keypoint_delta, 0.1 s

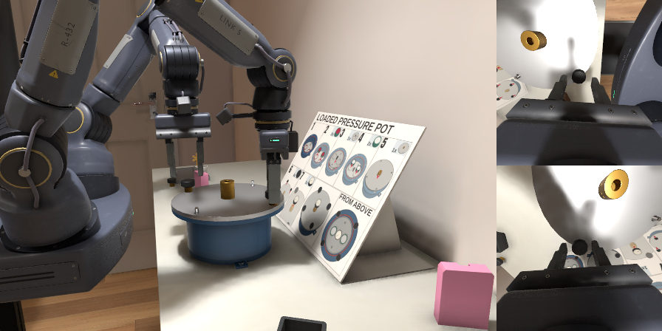R 42 199 668, 0 100 0, 0 0 100, 47. L -137 176 772, 0 100 0, -99 0 -11, 47. Base. Camera 327, -1 21 98, 100 3 0

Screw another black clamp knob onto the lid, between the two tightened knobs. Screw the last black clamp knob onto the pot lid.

R500500500530500508470500494 L494476519501499491499499507 B500500500
